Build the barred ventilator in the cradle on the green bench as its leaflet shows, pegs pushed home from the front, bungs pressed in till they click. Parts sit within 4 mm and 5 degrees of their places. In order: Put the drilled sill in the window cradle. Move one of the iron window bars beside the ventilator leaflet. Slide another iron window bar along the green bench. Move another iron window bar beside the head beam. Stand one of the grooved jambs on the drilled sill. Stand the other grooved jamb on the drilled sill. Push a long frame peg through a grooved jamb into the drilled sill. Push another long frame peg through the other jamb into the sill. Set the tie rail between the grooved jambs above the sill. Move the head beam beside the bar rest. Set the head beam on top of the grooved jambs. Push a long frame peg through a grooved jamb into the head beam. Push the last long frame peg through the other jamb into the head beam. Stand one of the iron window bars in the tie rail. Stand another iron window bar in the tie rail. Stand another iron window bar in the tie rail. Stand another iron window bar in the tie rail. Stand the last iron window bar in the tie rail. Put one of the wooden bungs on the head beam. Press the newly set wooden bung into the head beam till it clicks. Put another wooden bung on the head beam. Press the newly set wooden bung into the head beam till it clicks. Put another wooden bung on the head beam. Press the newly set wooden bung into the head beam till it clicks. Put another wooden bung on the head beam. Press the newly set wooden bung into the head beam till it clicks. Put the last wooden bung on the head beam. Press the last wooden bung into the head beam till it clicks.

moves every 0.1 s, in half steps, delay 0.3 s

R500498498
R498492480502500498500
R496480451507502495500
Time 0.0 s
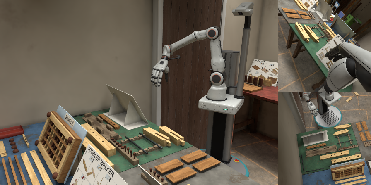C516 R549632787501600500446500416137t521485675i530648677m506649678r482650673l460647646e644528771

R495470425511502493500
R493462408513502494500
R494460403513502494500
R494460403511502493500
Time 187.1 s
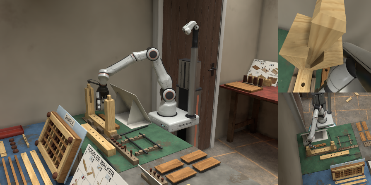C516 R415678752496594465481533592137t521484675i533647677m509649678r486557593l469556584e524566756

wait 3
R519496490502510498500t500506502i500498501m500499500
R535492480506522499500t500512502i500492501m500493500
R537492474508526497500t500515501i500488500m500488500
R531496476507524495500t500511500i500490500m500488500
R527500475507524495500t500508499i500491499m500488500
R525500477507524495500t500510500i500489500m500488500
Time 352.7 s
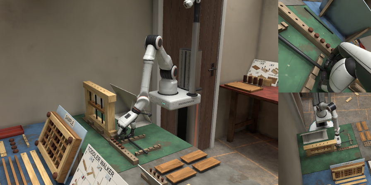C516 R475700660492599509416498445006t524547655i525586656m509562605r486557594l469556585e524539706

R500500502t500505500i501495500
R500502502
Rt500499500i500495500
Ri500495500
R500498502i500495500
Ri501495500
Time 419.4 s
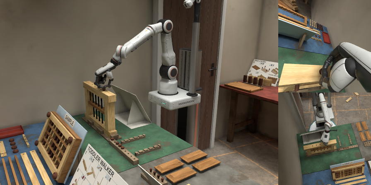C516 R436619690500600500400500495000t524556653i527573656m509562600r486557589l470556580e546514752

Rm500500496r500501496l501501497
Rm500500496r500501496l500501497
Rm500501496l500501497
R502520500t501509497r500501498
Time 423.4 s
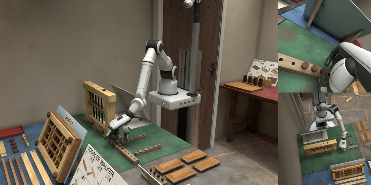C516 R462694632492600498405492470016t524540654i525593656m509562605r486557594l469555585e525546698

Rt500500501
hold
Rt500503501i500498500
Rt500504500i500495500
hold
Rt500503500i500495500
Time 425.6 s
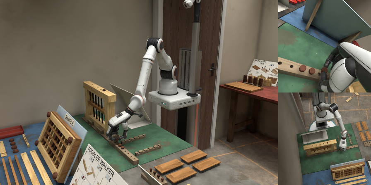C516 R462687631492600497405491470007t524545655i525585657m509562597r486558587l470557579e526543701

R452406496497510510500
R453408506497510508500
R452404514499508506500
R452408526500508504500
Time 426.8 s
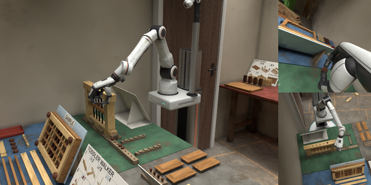C516 R432630644482598495402481490007t524545655i525585657m509562597r486558587l470557579e531524726

R480464598503514494500
R490472600503514492500
R498474600503514492500
R508476602505516493500
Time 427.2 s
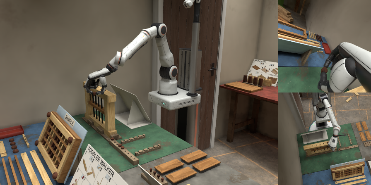C516 R424619663485599496401485501007t524545655i525585657m509562597r486558587l470557579e534520736

R516474603505516493500
R521482595505516495500
R523494589504516497500
R519516561504510497500
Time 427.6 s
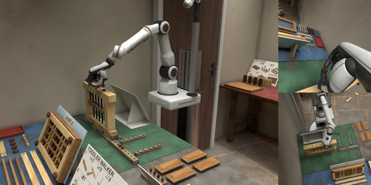C516 R425614684490599498401490512007t524545655i525585657m509562597r486558587l470557579e539516745

R512532534504506497500
R506526513
R503510504
hold
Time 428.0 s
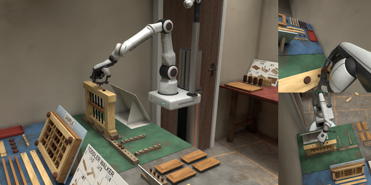C516 R429615701492600501402492520007t524545655i525585657m509562597r486558587l470557579e546514752

hold
R500504500
R502508498
R502512498502500500500
R502510498
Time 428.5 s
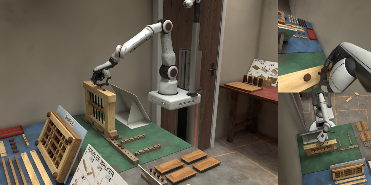C516 R429617702493600502403493521007t524545655i525585657m509562597r486558587l470557579e546514752

R502508500
R502506500
hold
R500502502
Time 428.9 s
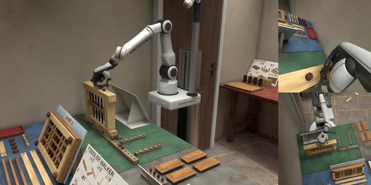C516 R430620701493600503403492521007t524545655i525585657m509562597r486558587l470557579e544514751

hold
hold
hold
R502500502t501505498i501495498
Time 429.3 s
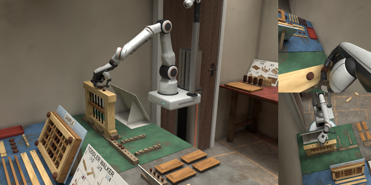C516 R430621701493600503403492521007t524545655i525585657m509562597r486558587l470557579e544514751

Rt501509496i501492496m500500498r499501498l500501498
R502504502t502511495i502490495m500500496r499501496l500501497
R502508502m500500496l501501497
R502510502i502490496m500500496r500501496l501501497
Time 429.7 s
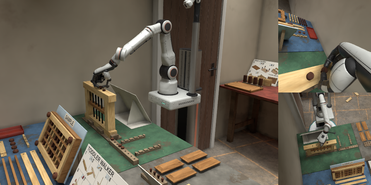C516 R430621701493600503403492521007t524546655i525584657m509562597r486558587l470557579e544514751

R500514502m500501497l500501497
R502516502t501510497m500501497r500501497
R502518502
hold
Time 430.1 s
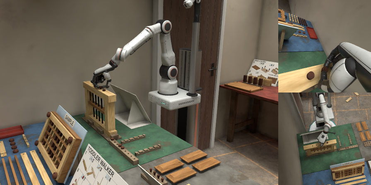C516 R430622701493600503403492521005t525547653i526584656m509562592r486559583l469558575e544514750

Rm500501499r500501499
hold
hold
R502504502t501505499i501495498
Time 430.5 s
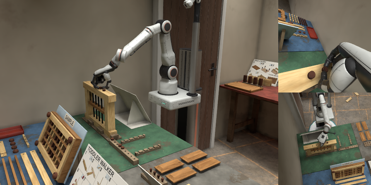C516 R430623701492600503403492521005t525547653i526584656m509563590r486560580l469559573e543515750

R502498502t500501500i500499500
Rt500499500i500501500
R502498502t500498500i500501500
R502486502t500498499i500502499
R502472502498500498500t500497499i500502499
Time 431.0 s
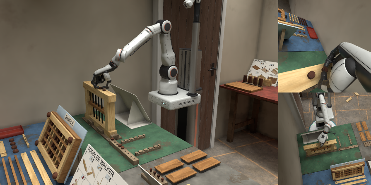C516 R430623701493600503403492521007t525547653i526585657m509564589r486561580l469559573e543515750

R500470502497500492500t500497500i500503500
R498478502498500486500t500499501i499504500m500498507r500499502l500500504
R500490500497500488500m500497510r500497509l500499505
Rt500500501i499501500m500498511r500498506l501497508
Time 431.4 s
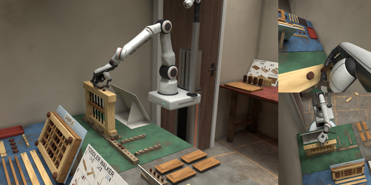C516 R430620701493600503402493521011t525544653i526587656m509564589r486561580l469559573e544514751

R502498502500500500500m500500508l501498505
Rm500501506r500500503
Rl501500502
Rt500503500i500498500r500499506l501499504
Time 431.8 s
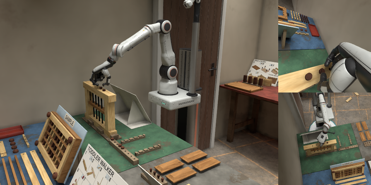C516 R430618701501600501402501521013t524542654i525591656m509561600r486558587l469556580e543514751

Rt500505500i501495500r500499505
hold
Rt500503500i501495500
Ri500495500
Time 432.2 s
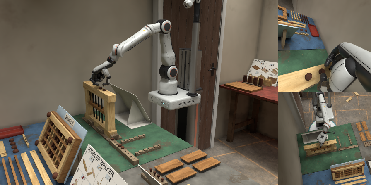C516 R430618701501600501402500521012t524543654i525591656m509562605r486557591l470556583e543514751

Rt500502500i500495500
Rt500503500i500495500
Rt500503500i501495500
Rt500504500i501495500
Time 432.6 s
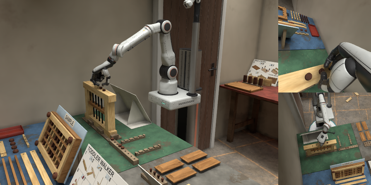C516 R430618701501600501402500521004t525548654i526584657m509562605r486557594l470555585e543514751

Rt500504500i501495500
Rt500504500i500496500
Rt500504500
R500500502t500504500
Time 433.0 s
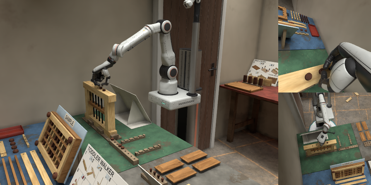C516 R430618701501600501402500521000t525551654i526578657m509562605r486557594l470555585e543514751

R500504502t500504500
R502510502t500500499i500498499
R502512502t500501499i501496499m500500498r500501498l500500498
R502514500m500500496r500500496l501500496
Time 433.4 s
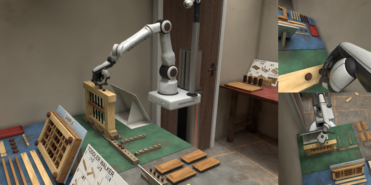C516 R430618701501600501402500521000t525556655i526575657m509562605r486557594l470555585e543514751

R502518502t500502499i500497499m500500495r500500496
R504524502t501506498i501495498m500500496r500500496l501501497
R504530502t501510497i501492496m500500496r500500496l500501497
R504534502t502510497i502491496m500500496r500500496l500501497
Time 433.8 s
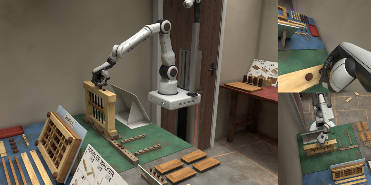C516 R430619701500600501402500521000t524556654i527573656m509562602r486557591l470555583e543515750

Rm500500496r499501496l501501497
R504524502m500500496r499501496l501501497
Rt501509497m500500496r500501496l500501497
Rm500501496r500501497l500501497
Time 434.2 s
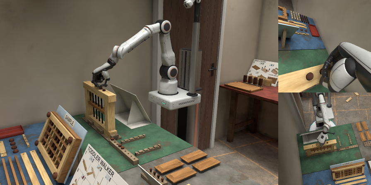C516 R430621701500600500402500521000t524557653i527572654m510562597r486557586l470557578e542515750

R502522500i500492497
R502510500t500503499i499498499m500500502r500500502l501499501
R502492500t500492501i498510501m499499508r500499503l500499504
R502460498t500484504i497519502m499500509r500499507l501498509
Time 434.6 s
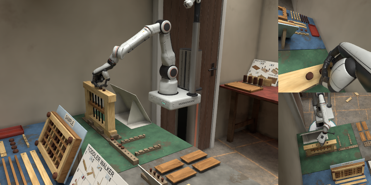C516 R430621701500600500402500521000t525557653i529572654m510562591r486558582l469558574e542515750

R501432490t500485502i497517502m500500506r500499506
R505438456502496500500m500500503l500499506
R510466421502494498500t500497499m500500503r500500503
R510496399502492498500m500500503r500500503
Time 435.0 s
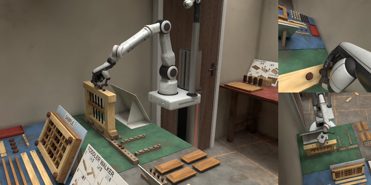C516 R430618701501600501402500521002t524549655i526583656m509562598r486557586l470557579e543515751

R511516395504492498500m500500503r500500503
R513526395502492500500m500500503r500500503l501500500
R513528397502494500500
R512532403502494500500
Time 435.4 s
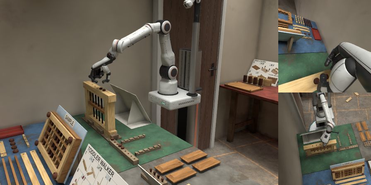C516 R431609686501600502402500518016t524540655i524592657m509562602r486557591l469556584e541515747

R514542401500494502500
R519554410498494502500
R524564418498494502500
R527572431498494504500
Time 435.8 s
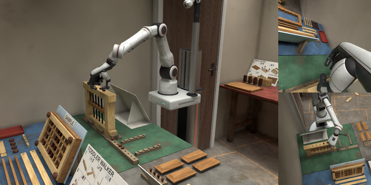C516 R433616663501600506401500513016t524540655i524592657m509562605r486557594l470556585e533521733

R532580439497492506500
R539584448497492506500
R544586457498494504500
R549588466496494503500
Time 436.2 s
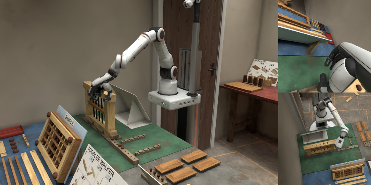C516 R438629644499600507400498509016t524540655i524592657m509562605r486557594l470556585e529528720

R552590472496492503500
R553588476496492503500
R557588479496494503500
R559590481496494503500
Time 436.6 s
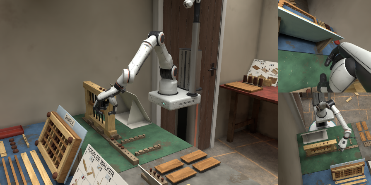C516 R447649634496600506400495504016t524540655i524592657m509562605r486557594l470556585e528534711

R555590482494494501500
R546590485494496501500
R538588488496496502500
R525574493
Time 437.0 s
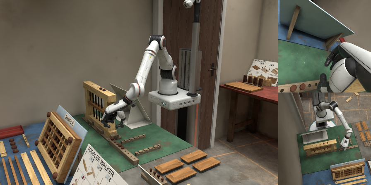C516 R459668628492600504400492498016t524540655i524592657m509562605r486557594l470556585e530540702

R512554499498498500500
R504528502
hold
hold
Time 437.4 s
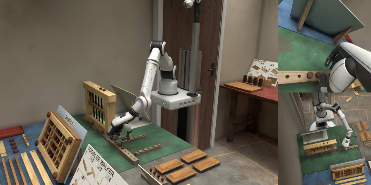C516 R467687624491600502400491496016t524540655i524592657m509562605r486557594l470556585e531549694

R502498502498500500500
hold
hold
R500508504
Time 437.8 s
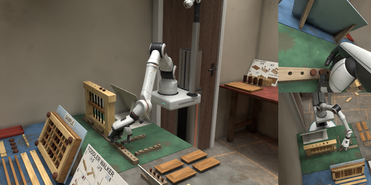C516 R467691624492600501400492495016t524540655i524592657m509562605r486557594l470556585e530551692

R498518504
R498522504
R500518502
R502508502
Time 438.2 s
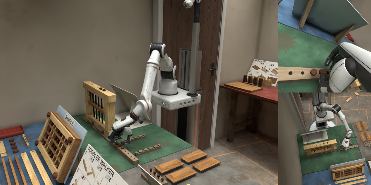C516 R467692624492600501400492495016t524540655i524592657m509562605r486557594l470556585e530551692

R502500502
hold
hold
Rt501505500i501494500
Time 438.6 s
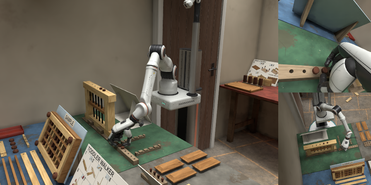C516 R467696625492600501400492495015t524541655i524592657m509562605r486557594l470556585e529554691

hold
Rt500504500i500494499
Rt500502500i501494499
Ri501495500
Rt500498500i500499500r499500499
Rt500499500i500500499m500500497r499501497l500500497
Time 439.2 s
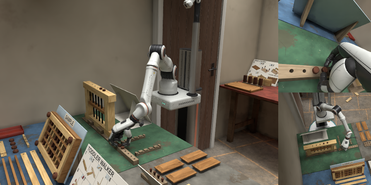C516 R467696625492600501400492495008t525545654i525587657m509562605r486557594l470556585e529554691

Rt500503499i500497498m500499495r500500496l500500496
R500496502i500497499m500500495r500500496
R500492502m500500496r500501496l501501497
R500486502m500501497
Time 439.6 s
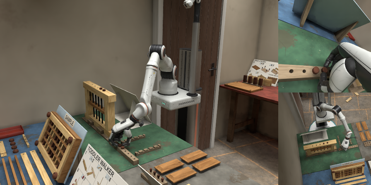C516 R467696625492600501400492495008t524544654i525585657m509562604r486557593l470556584e529554691

R502484502r500501498l500501498
R502482502r500501498
R500480502
R498464502500500502500
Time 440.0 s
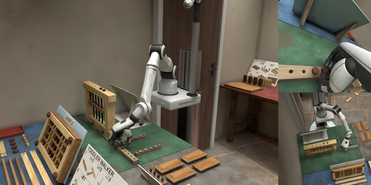C516 R467695625492600501400492495007t524545654i525584657m509562598r486558588l470557579e530553691

R496440503
R485420506500502502500
R469412510502506502500
R454412517504508502500
